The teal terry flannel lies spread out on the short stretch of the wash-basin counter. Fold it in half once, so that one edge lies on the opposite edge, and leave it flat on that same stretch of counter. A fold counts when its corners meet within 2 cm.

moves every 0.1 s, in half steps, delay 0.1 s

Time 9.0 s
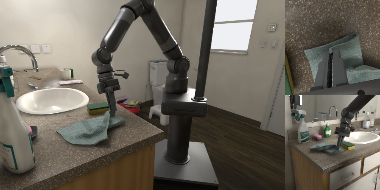C518 R476574416523594475564466431005e503453495

R507520503
hold
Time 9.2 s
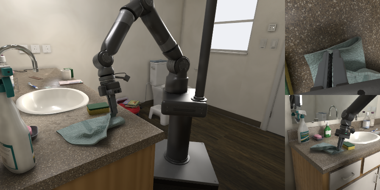C518 R477576416523594475564466431005e502453495

hold
R500494500
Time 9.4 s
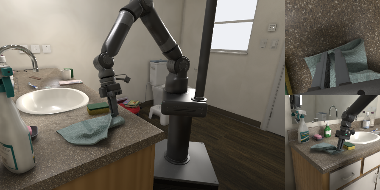C518 R477577417523594475564466431019e502454495

R500488500
R498474502505500503500
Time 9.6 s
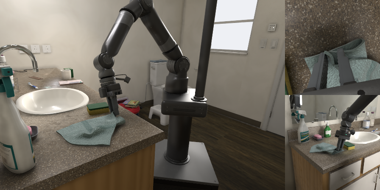C518 R477577417523594475564466431019e502453495

R496460501509500507519
R498456476510494510500
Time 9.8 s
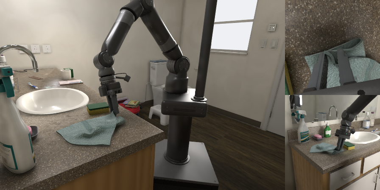C518 R477574417521595477564468430019e506451495

R499464449511486514500
R501476425511480516500
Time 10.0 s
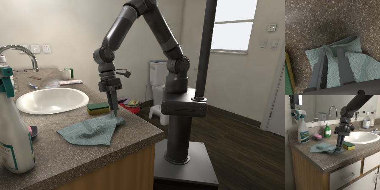C518 R477569414518596481567473431019e508450491

R501484413511478516500
R502492404511478516500
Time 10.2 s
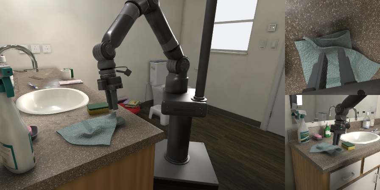C518 R477567406514598486573480435030e510453484

R501496402511478518500
R502500404513478518500
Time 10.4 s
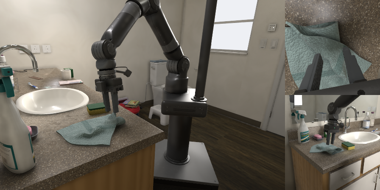C518 R477566396509599491579487441038e511457476

R502504404511478518500
R502514404511478518500
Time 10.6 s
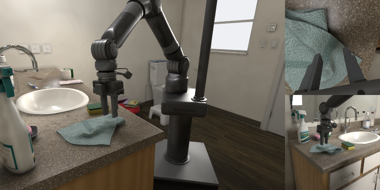C518 R477566386503600496584495447038e512462468

R500522409511480518500
R500536427511482516500
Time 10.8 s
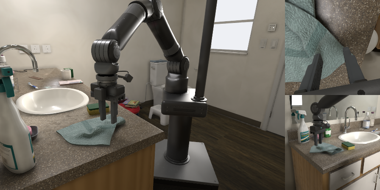C518 R478568376497600500589502454038e513469459

R499546449509484515500
R500544474506486511500
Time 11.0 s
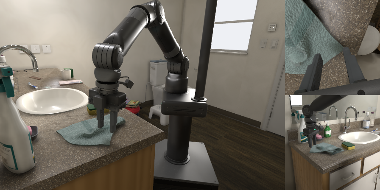C518 R478572369492600503591509459038e515474453

R498534490503490508500
R498516498
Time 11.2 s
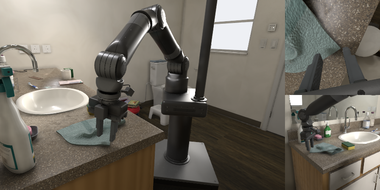C518 R478577367488599505592513464038e515477450

hold
hold
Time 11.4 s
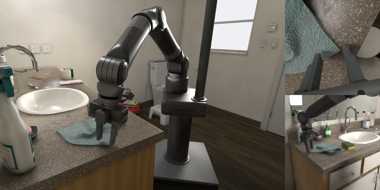C518 R477578367487599505593514465038e515477450

R500500502
hold
R506508501
